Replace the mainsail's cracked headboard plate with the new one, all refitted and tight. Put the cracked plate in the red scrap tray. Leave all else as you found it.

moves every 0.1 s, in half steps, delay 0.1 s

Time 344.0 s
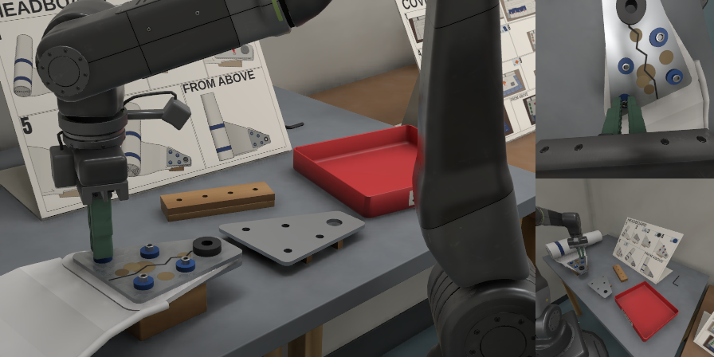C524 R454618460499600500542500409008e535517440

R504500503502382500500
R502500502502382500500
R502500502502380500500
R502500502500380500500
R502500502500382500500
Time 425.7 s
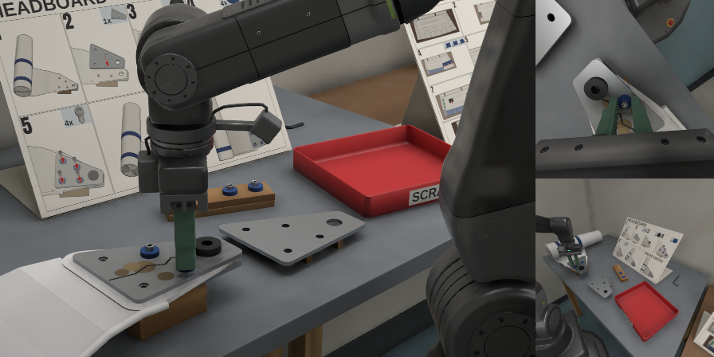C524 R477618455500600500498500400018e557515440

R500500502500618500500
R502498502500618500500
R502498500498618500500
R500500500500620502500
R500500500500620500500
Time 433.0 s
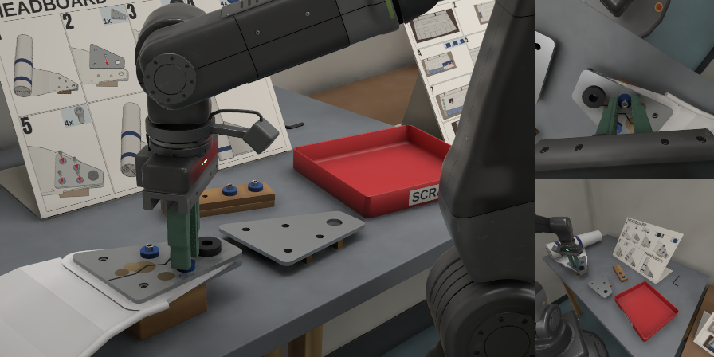C524 R477618455500600501466501406018e557515440

R500498502500618500500
R500500500500618500500
R502500500500618502500
R502500500500618502500
R502500500498620500500
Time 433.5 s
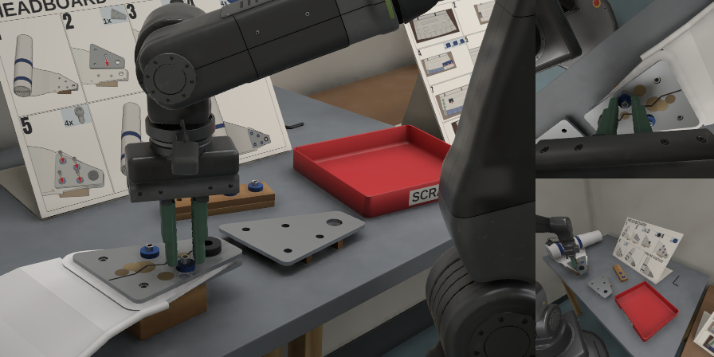C524 R477617455500600501401500489018e557515440

R500500500498620500500
R500498500500618500500
R500498500500618500500
R500500500500618500500
R502500502500592500500
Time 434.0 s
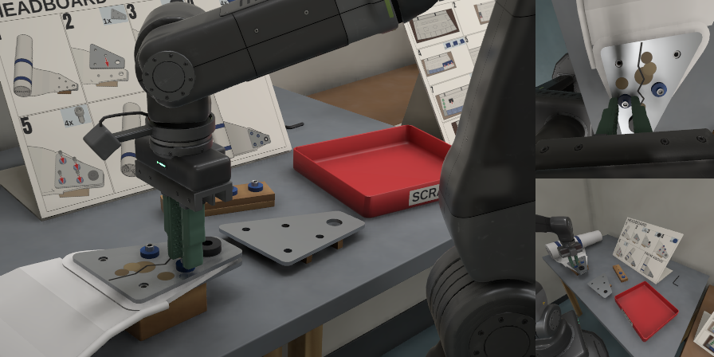C524 R477617455500600500447501585018e557515440

R502500502500544500500
R502500500500512500500
hold
hold
R500500500500498500482
hold
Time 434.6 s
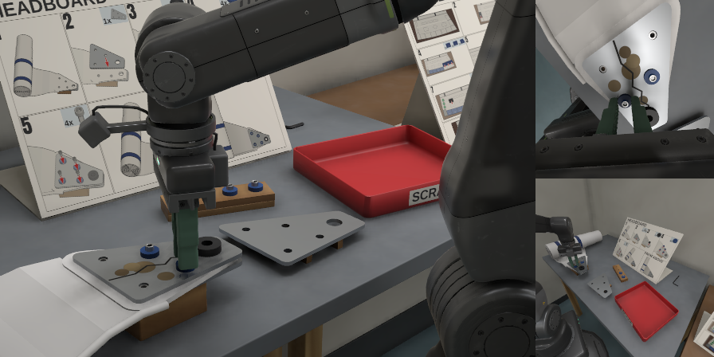C524 R477618455500600500475500597018e557515440

hold
hold
R502498500
hold
R502498500500474500500
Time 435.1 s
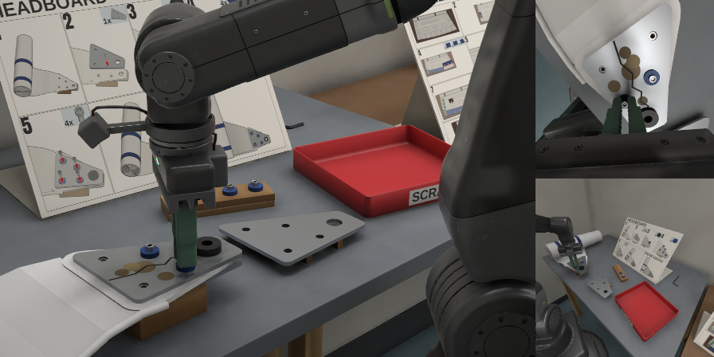C524 R477618455500600500475500597008e557515440

R502498500500428500500
R502498500500394500500
R502498500500382500500
R502498500500382500500
R502498500500382500500
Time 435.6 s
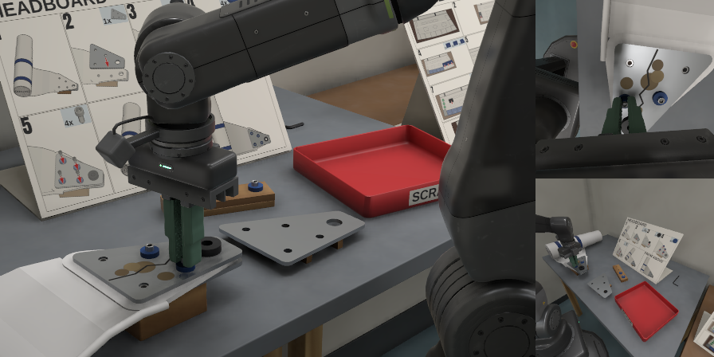C524 R477618455500600500413500549008e557515440

R502498500500380500500
R502498500500380500500
R502498500500382500500
R502498500500382500500
R502498500500382500500
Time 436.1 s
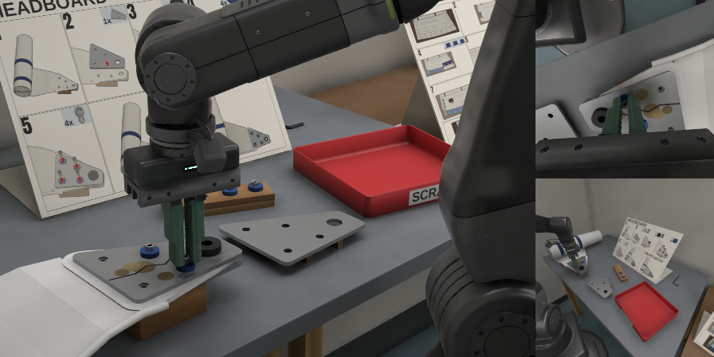C524 R477618455500600500418500443008e557515440

R502498500500382500500
R502498500500382500500
R502498500500380500500
R502498500500380498500
R502498500502382498500
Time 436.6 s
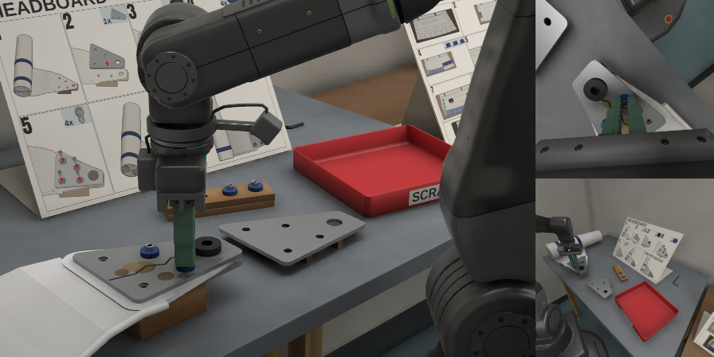C524 R477618455499600500515500401008e557515440

R502498500500382500500
R502498500500382500500
R502498500500382500500
R502498500500380500500
R502498500500380500500
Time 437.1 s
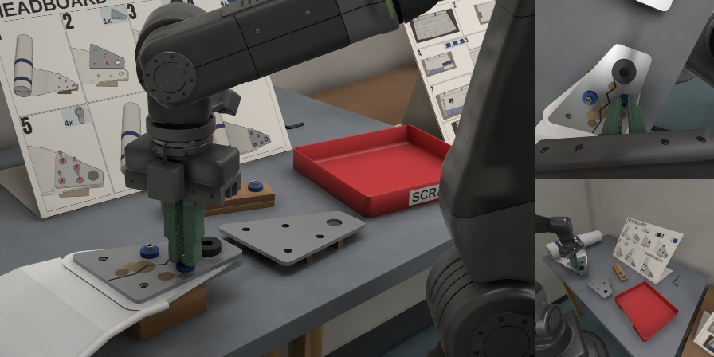C524 R477617455500600500595500469008e557515440

R502498500500382500500
R502498500500382500500
R502498500500382500500
R502498500500382500500
R502498500500380500500
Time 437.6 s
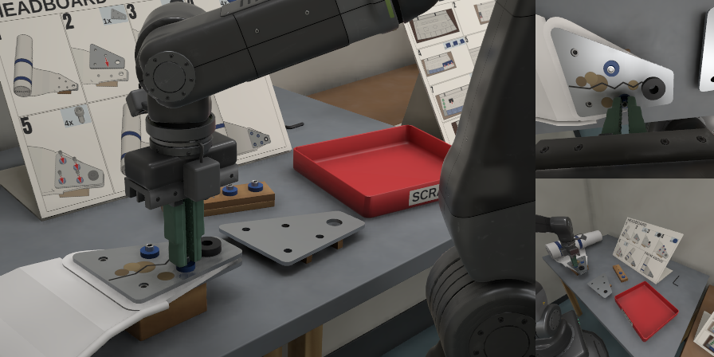C524 R477617455500600500569500572008e557515440

R502498500500408500500
R502498500500456500500
hold
hold
R502498500500500500510
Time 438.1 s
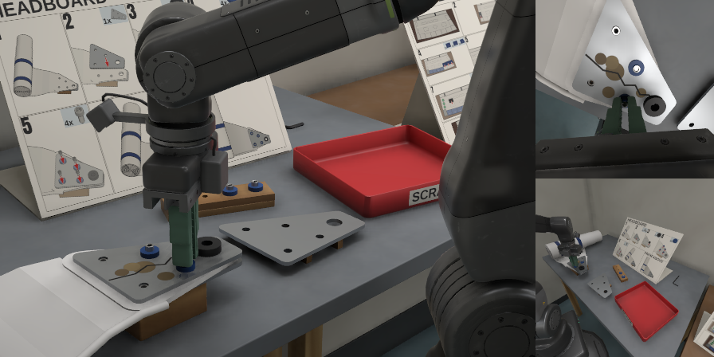C524 R477617455500600500523500597008e557515440

hold
hold
hold
R500500500500508500500
R500500500500550500500
R500500502500594500500
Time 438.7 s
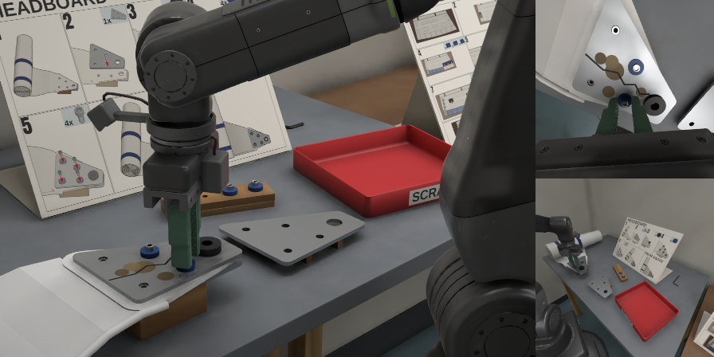C524 R477617455500600500525500597018e557515440

R500500502500614500500
R502500500500618500500
R502500500500618502500
R500498500500618502500
R500498500500618500500
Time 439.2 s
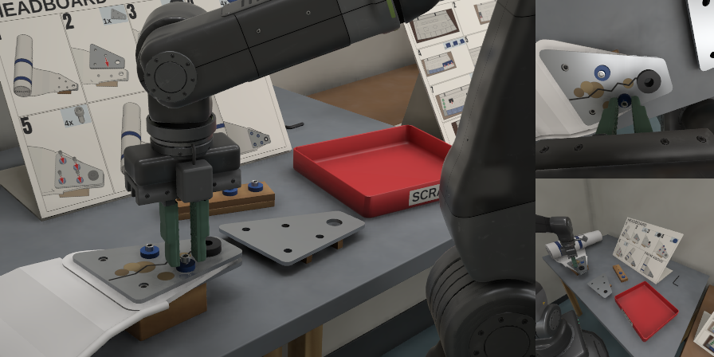C524 R477617455499600500595500531018e558515440

R500500500498618500500
R502500502498618500500
R502500502500620500500
R500500500500620500500
R500500500500618500500
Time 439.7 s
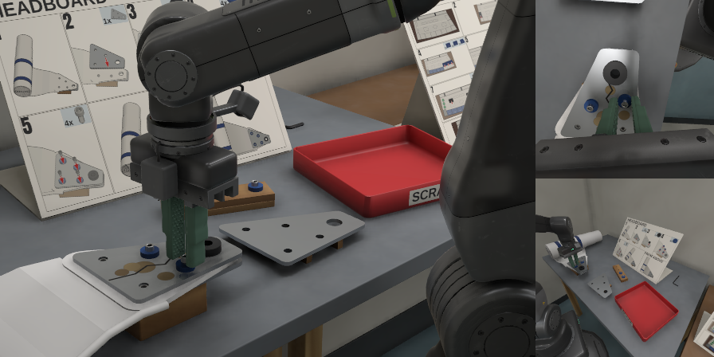C524 R477617455499600500569501428018e558515440

R502500500500618500500
R502500500498618500500
R502498500498618500500
R500498500500618500500
R500500500500618500500
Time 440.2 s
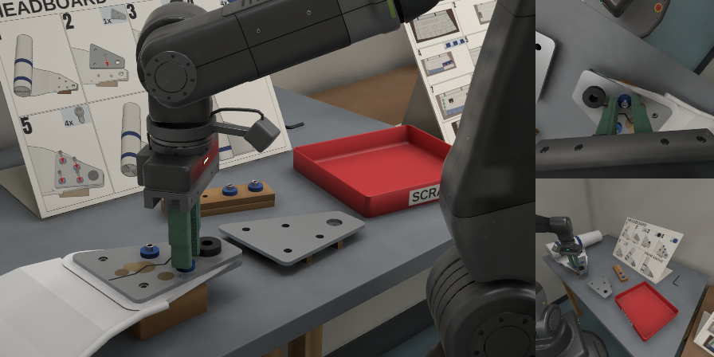C524 R477617455500600500466500406018e557515440

R502500500500618500500
R502500502500618500500
R500500500500618500500
R500500500500620500500
R502498500500620502500
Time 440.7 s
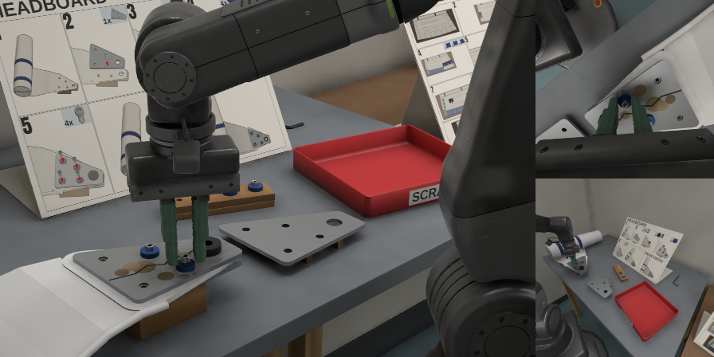C524 R477617455500600500401500488018e557515440

R502498502500618502500
R502500500498618500500
R500500500498618500500
R500500500500610500500
R500500500500570500500
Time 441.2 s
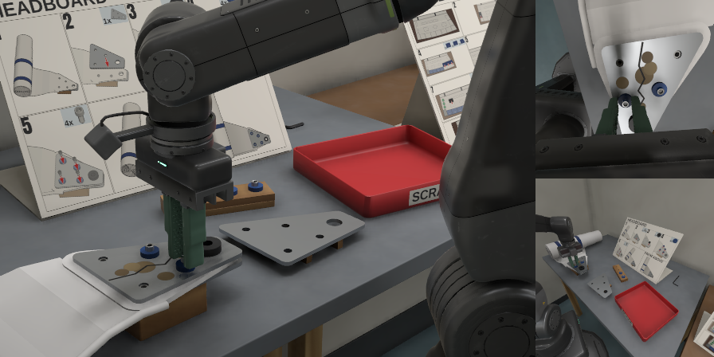C524 R477617455500600499446501584018e557515440

hold
hold
hold
R502498502500500500482
hold
hold
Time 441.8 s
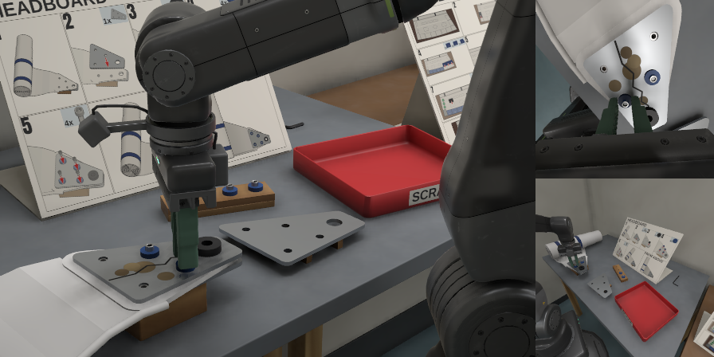C524 R477617455500600499474501597018e557515440

R500500500
hold
hold
R500500500500474500500
R500500500500426500500
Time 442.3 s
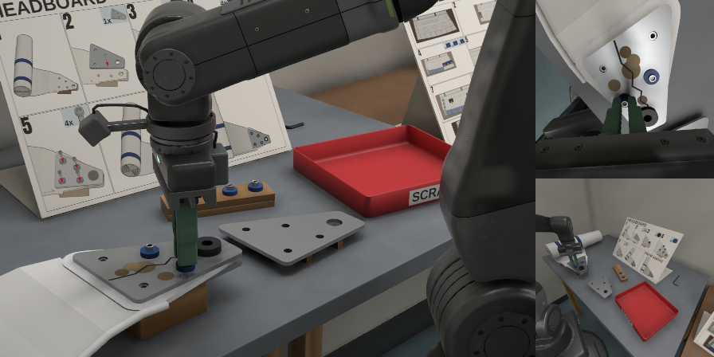C524 R477617455500600499474501597009e557515440

R500500500500392500500
R500500500500382500500
R500500500500382502500
R500500500500382502500
R502500498500382500500
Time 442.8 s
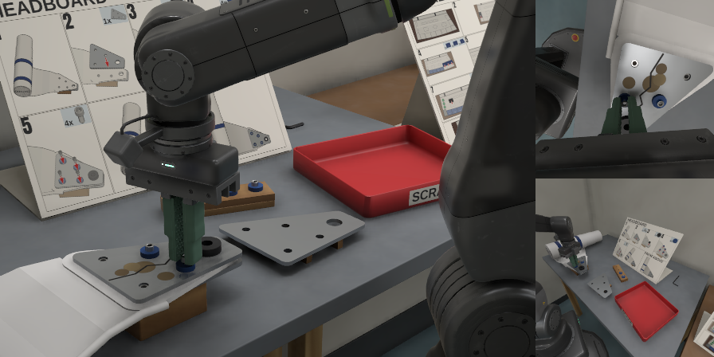C524 R477617455500600500408500538009e557515440

R502500498500382500500
R502500498500382500500
R502500498500382500500
R502500498500382500500
R502500500500382500500
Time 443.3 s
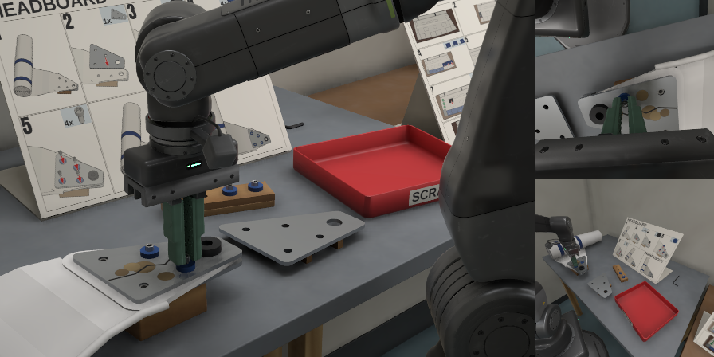C524 R477617455500600500425500434009e557515440

R502500500500382500500
R502500500500382500500
R502500500500380500500
R502500500502380500500
R502500500502382500500
